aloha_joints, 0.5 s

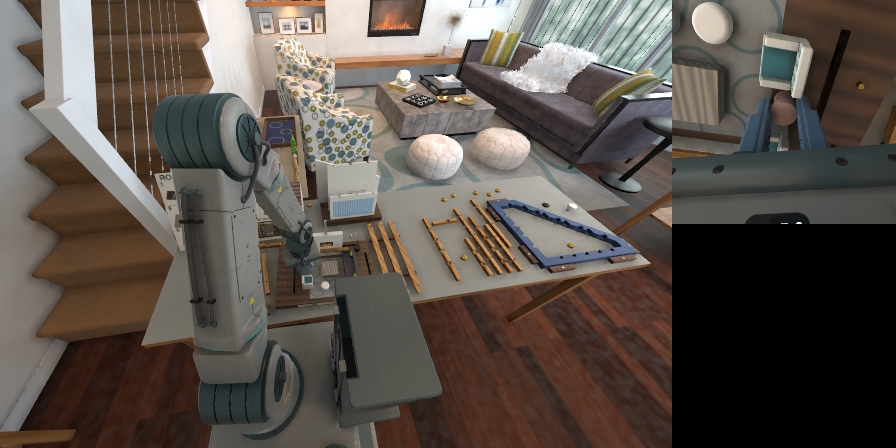R joints 95 28 -10 137 18 16 -46, -26 -332 52, 0 -1 -100, 97 25 0, 22. Torso joints 512. Base. Head -97 49. Camera -86 72 741, -8 -66 -75, -99 12 0
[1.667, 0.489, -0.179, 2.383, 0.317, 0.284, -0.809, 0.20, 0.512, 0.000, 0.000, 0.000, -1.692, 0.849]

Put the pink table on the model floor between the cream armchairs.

[1.669, 0.490, -0.178, 2.383, 0.317, 0.283, -0.811, 0.41, 0.512, 0.000, 0.000, 0.000, -1.691, 0.849]
